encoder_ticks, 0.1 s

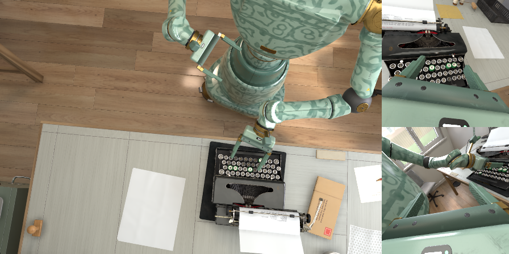R joints -14 30 3 138 -108 84 -66, 275 -112 283, 12 96 -26, 95 -19 -27, 110. L joints 37 23 -65 100 144 80 46, 539 80 138, 83 -4 -55, -5 -100 0, 95. Torso joints 376. Base. Camera 709 -72 1384, -16 -7 -98, -38 92 0
1888,2393,2082,3620,814,3005,1297,110,2465,2307,1313,3188,3684,2959,2576,95,376,0,0,2048

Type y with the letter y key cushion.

1888,2393,2082,3620,814,3005,1297,110,2449,2313,1306,3268,3590,3076,2556,110,376,0,0,2048
